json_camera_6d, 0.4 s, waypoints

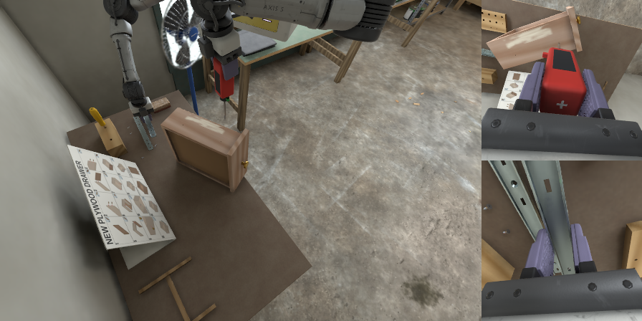R -477 -216 1119, -5 53 85, 89 -37 28, 25. L -40 -240 569, 10 45 89, 56 71 -42, 42. Base. Camera 1700, 5 -53 -85
{"right": {"position": [-0.477, -0.216, 1.119], "rotation": [-0.460, -0.767, 0.448, 0.886, -0.365, 0.285], "gripper": 0.025}, "left": {"position": [-0.040, -0.240, 0.569], "rotation": [0.820, -0.542, 0.186, 0.565, 0.709, -0.421], "gripper": 0.042}, "base": [0.000, 0.000, 0.000]}

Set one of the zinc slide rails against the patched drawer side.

{"right": {"position": [-0.456, -0.208, 0.972], "rotation": [-0.591, -0.692, 0.414, 0.805, -0.481, 0.347], "gripper": 0.000}, "left": {"position": [-0.015, -0.240, 0.547], "rotation": [0.820, -0.541, 0.188, 0.565, 0.708, -0.423], "gripper": 0.032}, "base": [0.000, 0.000, 0.000]}
